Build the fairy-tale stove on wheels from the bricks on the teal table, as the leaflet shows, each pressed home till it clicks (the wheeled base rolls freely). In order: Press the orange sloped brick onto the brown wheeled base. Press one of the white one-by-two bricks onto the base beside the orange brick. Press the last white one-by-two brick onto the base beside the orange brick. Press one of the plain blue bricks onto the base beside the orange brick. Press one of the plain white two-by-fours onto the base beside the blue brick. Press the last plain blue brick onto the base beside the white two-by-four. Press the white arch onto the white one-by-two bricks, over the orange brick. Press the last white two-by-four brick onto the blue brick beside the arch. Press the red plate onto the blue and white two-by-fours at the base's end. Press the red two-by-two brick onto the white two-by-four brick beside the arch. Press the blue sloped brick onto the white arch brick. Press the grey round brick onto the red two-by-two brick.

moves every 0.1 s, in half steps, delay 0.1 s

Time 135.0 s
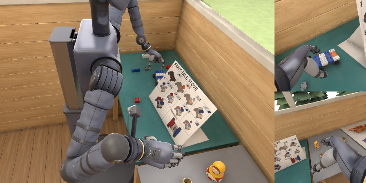C542 R530645350524571566594500466096t515488623i521606624m504606625r487607622l472604602e453677342 L544709550505593463401500486073t515497625i524410625m505409627r490460566l478461560e490595586

hold
hold
B499500500
B490500500
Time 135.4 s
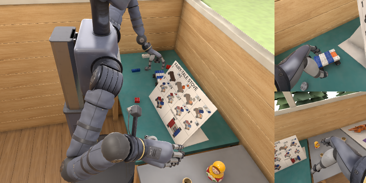C542 R530645350524571566594500466096t515488623i521606624m504606625r487607622l472604602e453677342 L545709551505593463401500486073t515497625i524410625m507409625r490460566l478461560e489595586

B475500500
B461500500
B452500499
B451500499
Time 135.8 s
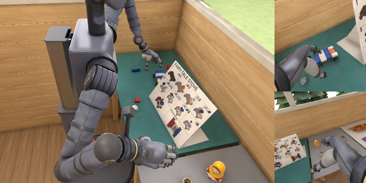C542 R523645349523571566594501466096t515488623i521606624m504606625r487607622l472604602e444677341 L537710550504593463401499487073t515497625i524410625m507409625r490460566l478461560e480595585

B459500499
B475500500
hold
hold
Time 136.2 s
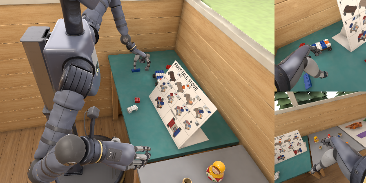C542 R502644347525571566594500466096t515488623i521606624m504606625r487607622l472604602e427677340 L517709548506593463401501487073t515497625i524410625m507409625r490460566l478461560e463595584

hold
hold
hold
hold
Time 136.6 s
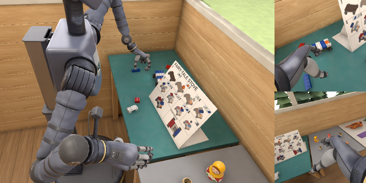C542 R505645348524571566594500466096t515488623i521606624m504606625r487607622l472604602e427677340 L519710548505593463401500487073t515497625i524410625m507409625r490460566l478461560e464595584

hold
hold
L483486492498498499500t500504500i500496500m500496500
L460472483495496496500
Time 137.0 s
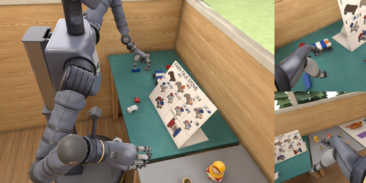C542 R504645347524571566594500466096t515488623i521606624m504606625r487607622l472604602e427677340 L519710548505593463401500487073t515497625i524410625m507409625r490460566l478461560e463595584

L437470470489494491500
L422478456482492488500
L424500442475492483500
L434522432472490480500
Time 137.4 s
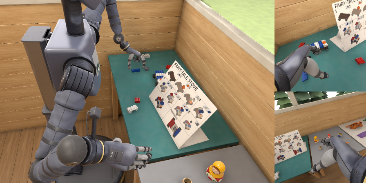C542 R504645347524571566594500466096t515488623i521606624m504606625r487607622l472604602e427677340 L507704542512589456402504482080t515501625i524406626m507406625r490460566l478461560e455592584

L447542425472488480500
L461552420477486481500
L474556410483484486500
L488552403489480494500
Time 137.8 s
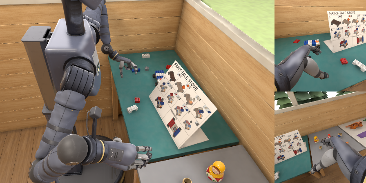C542 R504645348524571566594500466096t515488623i521606624m504606625r487607622l472604602e427677340 L496711526529577442405514472081t515501625i524406626m507406625r490460566l478461560e442616591

L500544398496478505500
L509536392503480512500
L517524388509482520500
L523514388511486524500
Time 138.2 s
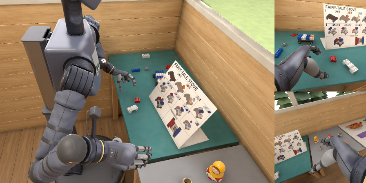C542 R504645347524571566594500466096t515488623i521606624m504606625r487607622l472604602e427677340 L496720505537575445411512457081t515501625i524406626m507406625r490460566l478461560e424652584

L524504396510492523500
L523496411509494517500
L518492430506496512500
L513490449
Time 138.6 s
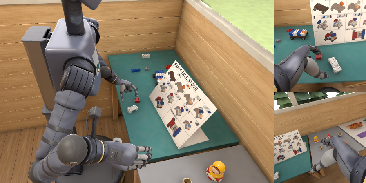C542 R504645347524571566594500466096t515488623i521606624m504606625r487607622l472604602e427677340 L501722483529583453413502450081t515501625i524406626m507406625r490460566l478461560e425682563

L511492467502498501500
L507496482
L503498492
hold
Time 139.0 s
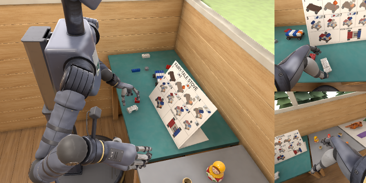C542 R504645347524571566594500466096t515488623i521606624m504606625r487607622l472604602e427677340 L503720475527585455414500449081t515501625i524406626m507406625r490460566l478461560e428691553

L500500500
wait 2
L503512492
L507524488
L507534488
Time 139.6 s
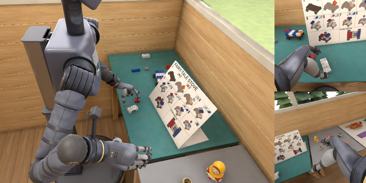C542 R504645347524571566594500466096t515488623i521606624m504606625r487607622l472604602e427677340 L503721474527585455414500449081t515501625i524406626m507406625r490460566l478461560e428691553

L505538491499500502500t500497500i500502500m500502500
L501534496t500494501i500503501m500503500r500500499l501500499
L500528500t500498500i500503500r500499500
L499518502t500501500i500499500m500501500r500499500
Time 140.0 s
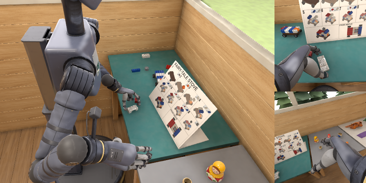C542 R504645347524571566594500466096t515488623i521606624m504606625r487607622l472604602e427677340 L504729472527585454414499449077t515499625i524408626m507407625r490460566l479461560e428693551

L500508500t500490500i500505500m500505500r500500499l500499499
L500504500t501475499i499512500m499512499r500500497l500500498
Lt502463495i499519499m499518497l500500497
Lt500508499i500497499m499499500r500500501l500500501
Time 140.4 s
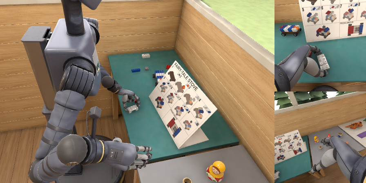C542 R504645347524571566594500466096t515488623i521606624m504606625r487607622l472604602e427677340 L504731472527585454414500449059t515487625i523413626m507413625r490460564l479461558e428692551

Lt500500499i500500499m499502500
Lt501483497i500507500m499509499r499500500l500500501
Lt502467493i499516499m499517497r500500497l500500497
Lt502465492i499518499m499520497l501500497
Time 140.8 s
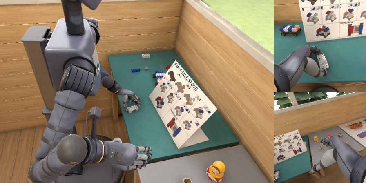C542 R504645347524571566594500466096t515488623i521606624m504606625r487607622l472604602e427677340 L504731472527585454414500449059t516487624i524413625m507413625r490460565l479461558e428692551

Lt502464491i499521498m499523496r500500497
L498492499i499522498r500500497l501499498
L498482499i499521498l500499498
L500466500t503462490i498519498r500500497l500500498
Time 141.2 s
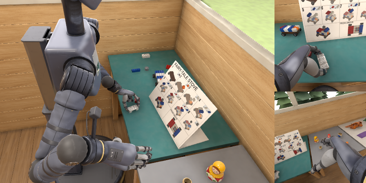C542 R504645347524571566594500466096t515488623i521606624m504606625r487607622l472604602e427677340 L504730472527585454414500449057t515487625i524415625m506415625r490460561l479461555e428692551

L500456500m499520496r500499497l500500498
L500456500
L500466500
L502480501r500499498l500499499
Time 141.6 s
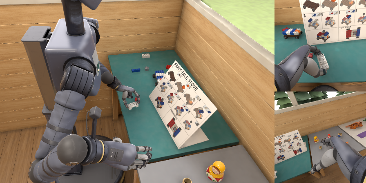C542 R504645347524571566594500466096t515488623i521606624m504606625r487607622l472604602e427677340 L504722472527585454414499449057t515488625i523415625m506415625r490459558l479460553e429693551

hold
hold
Lr499499499l500499499
L498502503
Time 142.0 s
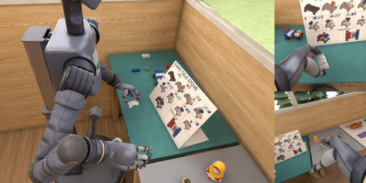C542 R504645347524571566594500466096t515488623i521606624m504606625r487607622l472604602e427677340 L504720472527585454414499449057t515488625i523415625m506415625r490458556l478459552e429693550

L493504522500500497500
L487508546501500493500
L478512572501502486500
L473512588500504477500
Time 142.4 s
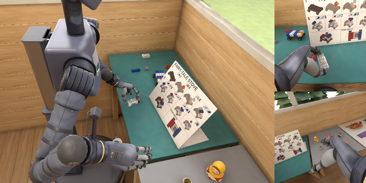C542 R504645347524571566594500466096t515488623i521606624m504606625r487607622l472604602e427677340 L503721478530584454414503449057t515488625i523415625m506415625r490458556l478458551e427689556

L475508593499508469500
L478504585500512464500
L485502577500514464500
L490500571500516464500
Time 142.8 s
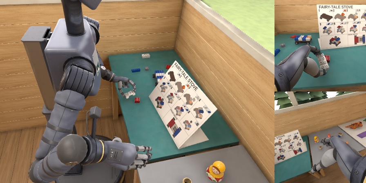C542 R504645348524571566594500466096t515488623i521606624m504606625r487607622l472604602e427677340 L498722497545576452414523455057t515488625i523415625m506415625r490458556l478458551e420668574

L494496572499520466500
L498490573498522468500
L507486577498524470500
L516480582497528475500
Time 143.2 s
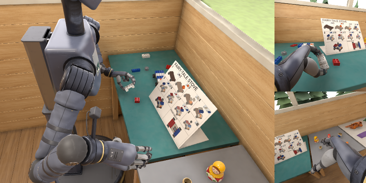C542 R504645347524571566594500466096t515488623i521606624m504606625r487607622l472604602e427677340 L497721513554563444416543468057t515488625i523415625m506415625r490458556l478458551e422652584

L533470587497530482500
L548464587497528490500t502462490r500499500
L570460576501520506500
L585458560505512519500
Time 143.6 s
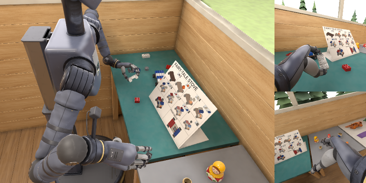C542 R504645347524571566594500466096t515488623i521606624m504606625r487607622l472604602e427677340 L505714531548557433416552485057t515488625i523415625m506415625r490457556l478458551e432637590

L588464540510504529500
L587472523512498533500
L585480509513494536500
L578484501512494533500
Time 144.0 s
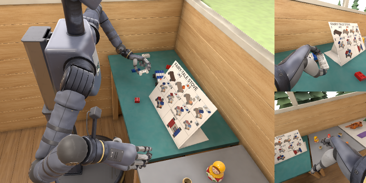C542 R504645347524571566594500466096t515488623i521606624m504606625r487607622l472604602e427677340 L523708538532570437406534490057t515488625i523415625m506415625r490457556l478458551e437626591

L554492500510494523500
L530498501507496513500
L520500501504498508500
L518500499502498507500e514508501
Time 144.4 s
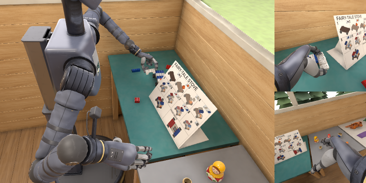C542 R504645347524571566594500466096t515488623i521606624m504606625r487607622l472604602e427677340 L533707538523578442403519489057t515488625i523415625m506415625r490457556l478458551e438631591

Re501500498 L518500499502498507500e520498501
Re503500500 L520500501502498507500e522498502
Re503500500 L520498501503498505500e520500501
Re501500498 L520498498503500505500e518500499
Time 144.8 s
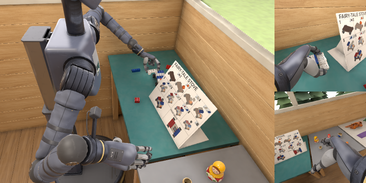C542 R504645347524571566594500466096t515488623i521606624m504606625r487607622l472604602e427677340 L537707538519581444402514487057t515488625i523415625m506415625r490457556l478458551e442632591

L520498498502500507500
L520496498502498507500
L529500495505498509500t501462490m501520495
L557502489507498513500
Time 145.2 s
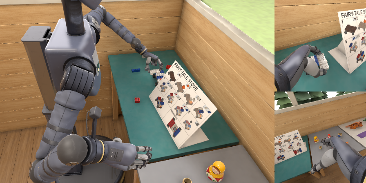C542 R504645347524571566594500466096t515488623i521606624m504606625r487607622l472604602e427677340 L542707537515583446401509487057t515488625i523415625m506415625r490457556l478458551e446634591

L572502486506498515500
L566502484504500511500
L544506489
L521512496
